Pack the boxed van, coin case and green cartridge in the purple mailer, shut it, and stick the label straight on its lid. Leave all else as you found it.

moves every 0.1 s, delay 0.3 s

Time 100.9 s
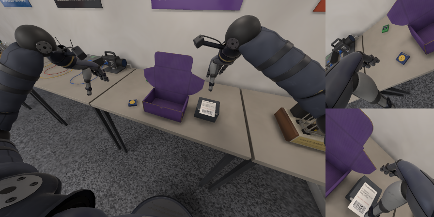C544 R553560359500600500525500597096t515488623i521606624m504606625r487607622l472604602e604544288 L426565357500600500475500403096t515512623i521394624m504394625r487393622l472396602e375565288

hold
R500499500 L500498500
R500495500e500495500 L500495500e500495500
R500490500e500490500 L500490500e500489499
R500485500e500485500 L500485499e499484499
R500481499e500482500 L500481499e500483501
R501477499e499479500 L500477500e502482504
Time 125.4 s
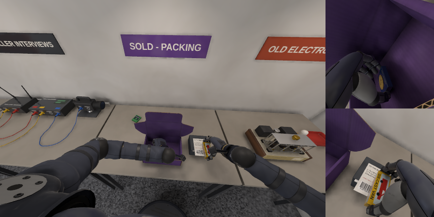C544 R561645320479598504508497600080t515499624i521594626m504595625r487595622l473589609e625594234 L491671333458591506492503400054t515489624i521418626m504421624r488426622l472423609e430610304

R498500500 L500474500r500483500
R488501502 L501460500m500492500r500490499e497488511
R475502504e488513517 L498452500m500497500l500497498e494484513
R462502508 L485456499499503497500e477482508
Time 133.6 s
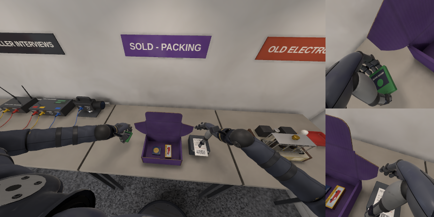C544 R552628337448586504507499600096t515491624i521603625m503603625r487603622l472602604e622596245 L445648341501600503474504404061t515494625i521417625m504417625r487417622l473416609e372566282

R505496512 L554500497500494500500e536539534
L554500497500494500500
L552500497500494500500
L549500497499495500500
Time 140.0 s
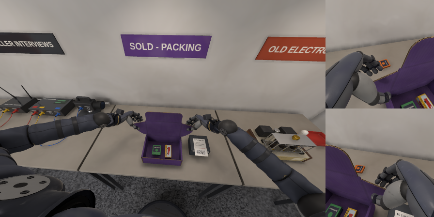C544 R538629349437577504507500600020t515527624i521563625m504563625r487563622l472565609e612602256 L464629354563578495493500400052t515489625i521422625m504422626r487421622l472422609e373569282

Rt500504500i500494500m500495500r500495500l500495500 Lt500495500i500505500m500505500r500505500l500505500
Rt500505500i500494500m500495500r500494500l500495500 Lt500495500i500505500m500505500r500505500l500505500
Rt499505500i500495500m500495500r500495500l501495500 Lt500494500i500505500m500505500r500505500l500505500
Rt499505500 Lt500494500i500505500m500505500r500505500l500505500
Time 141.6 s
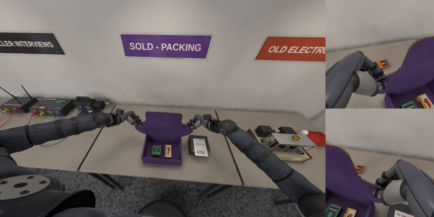C544 R538629349437577504507500600000t515537624i521551625m504551625r487549622l473549609e612602256 L464629354563578495493500400001t515463625i521447626m504448626r487447622l472447609e373569282

Lt501484494i499508497m500506498r501503498
Lr501503499l501501500
R500500499500501500500 L500499500500499500500m500504499r500502499
R500500498500505500500 L500500498500495500500r500502499
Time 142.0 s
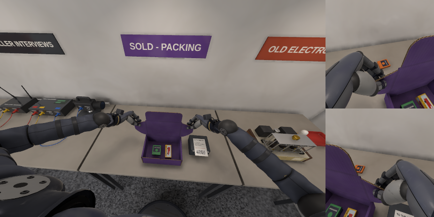C544 R538629349437577504507500600000t515537624i521551626m504551625r487549622l473549609e612602255 L464629354563578495493500400000t515462624i521448625m504449625r487450622l472451609e373569282

R499500496500509500500 L500500495500491500500r500503499
R498500493499513500500 L500501493499487500500m501504498r501503499
R498500492499516500500 L501501492499484500500
R497500492499518500500 L501500491499482500500e501509497
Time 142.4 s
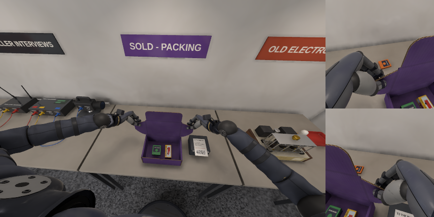C544 R538629348437577509513500599000t515537624i521551625m504551625r487549622l473549609e611603254 L464629353563578499499500400000t515462625i521448626m503449626r487449622l473451609e373569281

R496500492499519500500m500498500r501495498 L502500491499481500500e503511500
R496500492499519501500 L503500492499480499500e506516502
R495500492499519501500 L504500492499481499500
R494501493498519501500e478517499 L505500492498481499500
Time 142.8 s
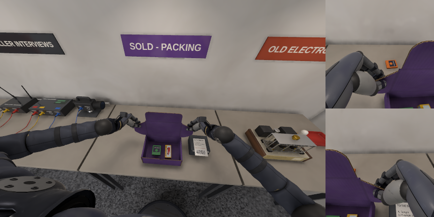C544 R537629346442578523538501593000t515537624i521550625m504551625r487551623l473549609e606610250 L464629351561578514524499403000t515462625i521449625m504449626r487448622l473451609e373573280

R493501493498519502500e477515501 L506500492498481499500
R493501493498519502500 L506501492498481498500
R492501493498519502500 L507501493497482498500
R491501494498518503500 L507501493497482498500
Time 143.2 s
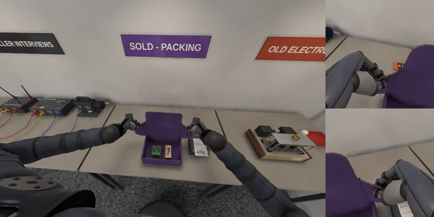C544 R536629343449578537562503579000t515537624i521550625m504551625r487550623l473549609e598617249 L465629348555578529550497414000t515462625i521449626m504449626r487449622l473451609e377582281

R491501495498518503500 L508501493497482497500
R491500496497518504500 L509501493497482497500
R490501496497518505500e470508507 L510501494497482496500e529528510
R488501496498518506500e470507507 L511501495496482494500
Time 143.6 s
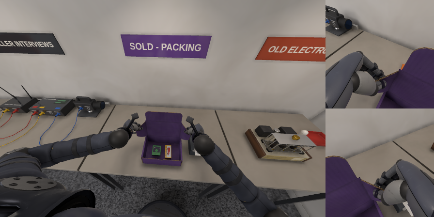C544 R534629341456577547578507562000t515537624i521550625m504551625r487549623l473549609e589622249 L467629346549577540569493428000t515462625i521449626m504449626r487449622l473451609e383591283

R487501496498517507500 L512501495496483493500
R487501498498516508500 L513501496497484493500
R487501499498514508500 L514501497497486493500
R488501500499511507500 L512501498498489493500
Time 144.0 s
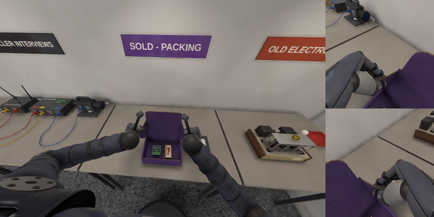C544 R530629339465575556592516536000t515537624i521551626m504551625r488548622l473549609e573626252 L470629344542576550586483452000t515462625i521448626m504449625r488450622l473451609e397605287

R490501501499507505500 L510501499498493495500
R492501501499503503500 L508501499499497497500
hold
hold
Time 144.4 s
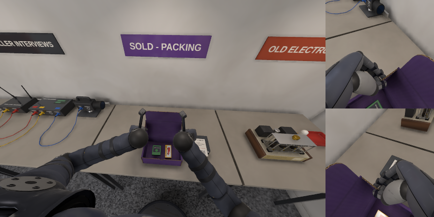C544 R527629339469573561595525518000t516536624i521552626m503551625r488547622l473549609e563627253 L473629343539574555592475469000t516462625i521447626m504448626r488451622l473451609e406612288

hold
R495503494502498501500 L505504494501502499500e499505492
R495506488504498501500 L504506487503502498500e499510482
R495508484504498501500 L504508483504503498500e499513476
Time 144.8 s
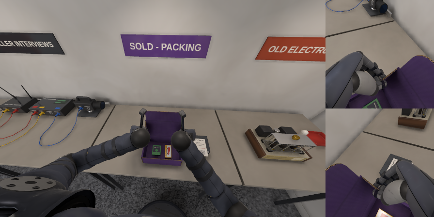C544 R527629339470573561595526517001t516536624i521553626m503551626r488548622l473549609e562627253 L474629343538573556592475470000t516462625i521446626m504447626r488451622l473451609e407613288

R496509483504497500500 L504510483504503499500e499513473
R496514480506495499500m501496498 L503514480505505501500e495512466
R497518477507493497500 L501518477507508502500e489508459
R498522477507489494500 L500522476508511505500e482502460
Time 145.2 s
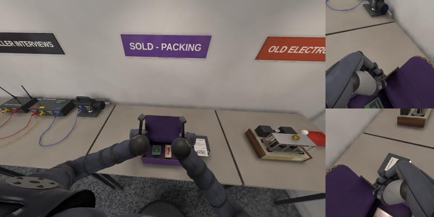C544 R527631334470569566595524519001t515537624i521553626m503552626r488548622l473549609e566630246 L474631338539569561592476468001t515462625i521446626m504447626r488451622l473451609e407617279

R498524480506486491500 L499524479508514508500e477492472
R499526482506485490500 L498526482507516509500
R499527485506485489500e532493482 L498527485507516510500t501486495i499511496
R499527488506485488500m500499499e529492487 L499528488508515510500
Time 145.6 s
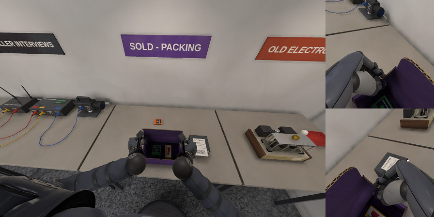C544 R527637326468564570594515530000t515537624i521553626m504551625r488546621l473549609e573631237 L472637330541565564589485457000t515462625i521445627m504448626r488452621l473451609e403619267

R500527492506486489500e523492490 L500527491508513510500
R500523494505489491500e517494493 L500522494506511509500m500502499
R500517496503492494500t499515495m500498499 L500517496503508507500
R500511499501495496500 L500511498
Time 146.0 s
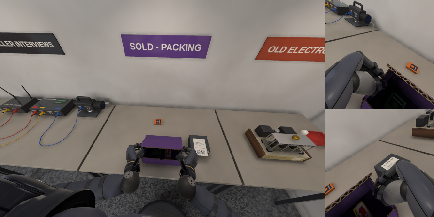C544 R527648320465562570587493550001t517536625i521554627m504550624r488545621l473549609e588628228 L471648324545562565579507439001t516463625i521445627m504450625r488452621l473451609e393613260

R500507500 L501506500499503501500m500502498
hold
hold
R500505500t498512496i499490497 Lt498488496i499510497m500501500
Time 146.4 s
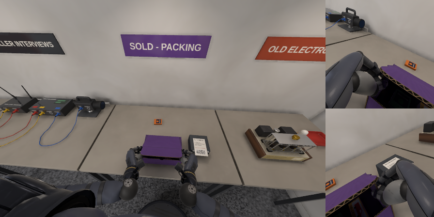C544 R527651319464560571583486554001t517535625i521555627m504548623r488545621l473549609e590627227 L471651322545561565575514435001t518463625i521444627m504451624r488452621l473451609e391612260

R500504500t499504499i500497499 L501503500t499496499i500503499
Rt500499500i500501500m500501500r500501500l500501500 Lt500501500i500499500m500499500r500499500l500499500
Rt500498500i500504500m500503500r500503500l500503500 Lt500502500i500498500m500497500r500497500l500497500
Rt500498499i500504500m500504500r500504500l500504500 Lt500503500i500497500m500496500r500496500l500496500
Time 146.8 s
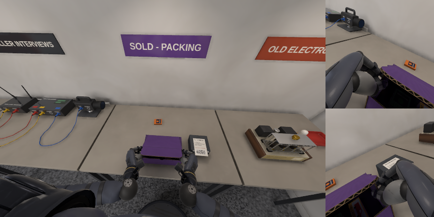C544 R527651319464561571583486554002t517534625i521555627m504548623r488544620l473549609e590627227 L471651322545561565575514435002t518464625i521443627m504451624r488452621l473451609e391612260

R500501499t500497499i500506500m500505500r500505500l500505500 L499500499500501501500t500504500i500496500m500495501r500495500l500495500
R504496492499499500500t498490499i500515499m500515501r500518502l500515500 L493497491502501504500t499511499i500488498m500488500r500484501l500485500
R509492486499498500500t497481499i500528497m500518501r499527501l500522500 L486493482504502508500t498517499i500482498m500483500r500480501l500478500
R518489489498493499500t498478500i500528496m500526502r500529501l499524501 L480488474506503511500t498513499i500486498r500485500l500480500
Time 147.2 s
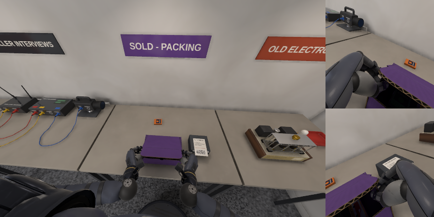C544 R527651318464562570582486555008t518531625i521555627m504552623r488549620l473553609e591626226 L471651322546562564574514434009t518467625i521440627m504447624r488448621l473447609e391611259

R524490497496487497500t499486500i500517498l500519500 L479485472508503512500i500493500m500486501r500490500l500487500
R528491503495484497500t500495500i500505500m500514500r500511500l500512499e547466505 L485481478509503514500i500499500r500492500
R529493506494483497500m500506500l501507499e547461507 L493478487510503516500
R528494508494483496500i500499501e543459507 L499476494510503516500
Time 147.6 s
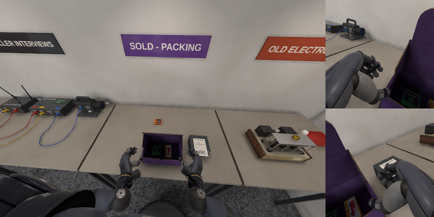C544 R533648314459564565578487561053t515511624i521583624m504575625r488577622l472578610e597623223 L464648314540563567569527433040t516482624i521424625m504431624r488430621l473425610e387608257

R525494509494482496500l500501500 L502475498510503516500
R520495511494482497500 L504475499510503516500e502501505
R516497514494483497500 L504475499511503516500e501501505
R510500518494483497500 L504475499511504516500e500500504
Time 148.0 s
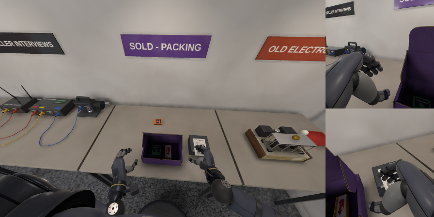C544 R545645316448572545557489582060t515509624i521585625m504584625r488584622l473587609e620604226 L461637309528561575555554436045t515483624i521424625m504424625r488423622l472422610e383604254

R505502521494483497500 L504475500510504516500
R502503523495483497500 L504475500510503516500
R500503524495482496500 L504474499510503515500
R500503524494482496500 L507475499510504515500
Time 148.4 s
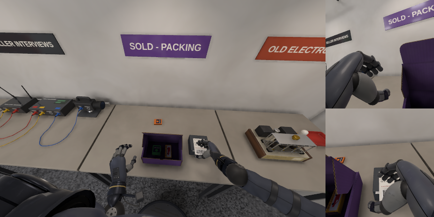C544 R549645323442578525534495594060t515509624i521584626m504584625r488584622l472587609e627591235 L462625308518554582536574443045t515483624i521424625m504424625r488423622l472422610e383604256

R500502523494483497500 L512477499510504515500
R500502522494484497500 L523483499508503513500
R499502520495485497500e488453551 L533488498506502509500
R501502517496488497500e484453547 L535493498504501506500
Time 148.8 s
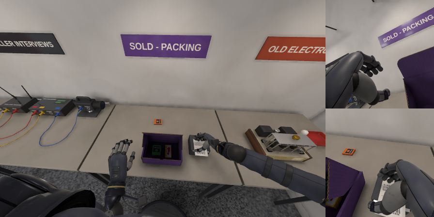C544 R549647332442581503508502600060t515509624i521584626m504584625r488585622l472587609e627580251 L465614308510545589515588454045t515483624i521424625m504424625r488423622l472422610e384604257

R503502512497491497500e485467533 L528497498502501503500
R502501510497493498500e487481522 L523499498501501502500
R500501510498494498500e491499512 L521500498501501501500
R500501510498494498500e496513502 L521500499501501501500
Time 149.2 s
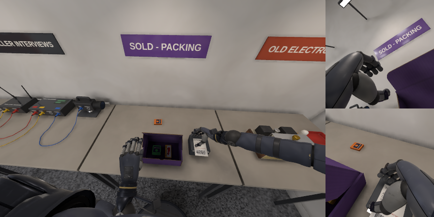C544 R549648338446583489491507599060t515509624i521584626m504584625r488585622l472587609e623565267 L477611308507540591505591459045t515483624i521424625m504424625r488423622l472422610e392613256

R498504511497491498500e495523500 L527499499501501501500
R492507516496487498500e484527511 L540499498501501502500
R483512520495484498500e472527522 L550500497502501503500
R475517521495484497500 L552500498502501503500
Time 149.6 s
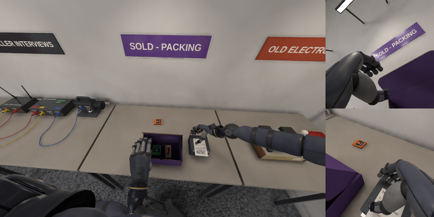C544 R550649343451585480480512597060t515509624i521584626m504584625r488585622l472587609e619566273 L488611307507539592503592461045t515483624i521424625m504424625r488423622l472422610e404622255

R472518519495485497500 L547500498502501502500e548516502
R476514514497488498500 L536499498501501502500e536509503
R484510509498493498500 L523499498
R493505504 L510499498
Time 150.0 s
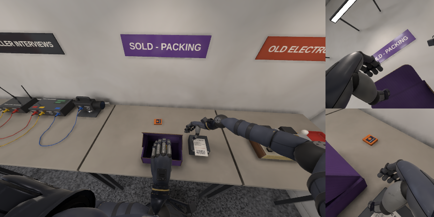C544 R542654350459584465461519590060t515509624i521584626m504584625r488585622l472587609e608574280 L507610306506537593499593463045t515483624i521424625m504424625r488423622l472422610e420630254

L503500499
R501500500501500500500
hold
hold
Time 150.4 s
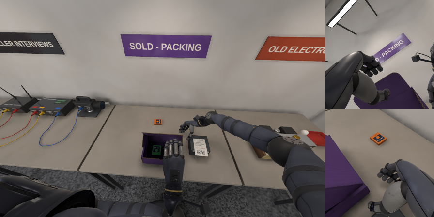C544 R537658353464583458454523586060t515509624i521584626m504584625r488585622l472587609e596580287 L515610306506536593497593464045t515483624i521424625m504424625r488423622l472422610e432633255

R494504493 L500496512499500500500t500495500i500505500m500505500r500505500l500503499
R489508486 L500493524497500500500
R488509484 L501493531495500500500t500495500i500505500m500505500r500505500l500504500
R490508486 L501497531492500501500t499496500i500505500m500505500r500505500l500506500
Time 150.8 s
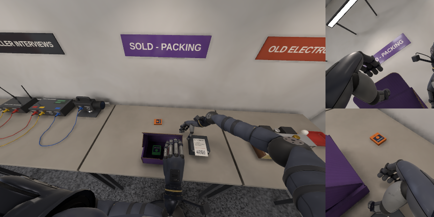C544 R536658352464584459453522586060t515509624i521584626m504584625r488585622l472587609e597580287 L516610308507537593497593463042t515482624i521425625m504425625r488424622l472423609e432633255

R492507489499500499500 L501506525490500501500i500505500m500505500r500505500
R494505491 L501514518488500501500t500497500i500505500m500505500r500505500l500505500
R496502495500500500500 L500516512489500501500t500497500i500505500m500505500r500505500l500505500
L500513508492500500500t500497500i500505500m500505500r499505500l500505500e502500502
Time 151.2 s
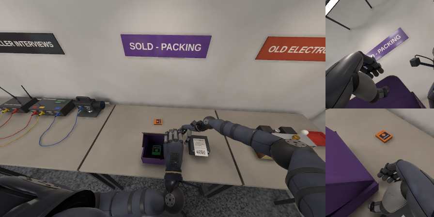C544 R531662346464584458454523586060t515509624i521584626m504584625r488585622l472587609e598581285 L516609320506547588497588453030t515476624i521432625m504432625r488431622l472429609e434632259

L501507503496500500500t500497500i500505500m500505500r499505500l500505500e501499503
L500502501t500496500i500505500m500505500r500505500l500505500
Lt500496500i500505500m500505500r500505500l500505500
Lt500496500i500505500m500505500r500505500l500499500
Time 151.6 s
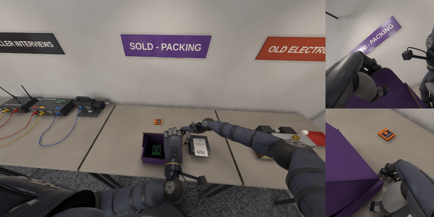C544 R531663345464584459454523586060t515509624i521584626m504584625r488585622l472587609e599581285 L516615324506557582496582443021t515474624i521437625m504437625r487437622l472435609e435633260

Lt500496500i500505500m500505500r500505500
Lt500496500i500505500m500505500r500505500
Lt500496500i500506500m500505500r500501500
Lt500496500m500504500
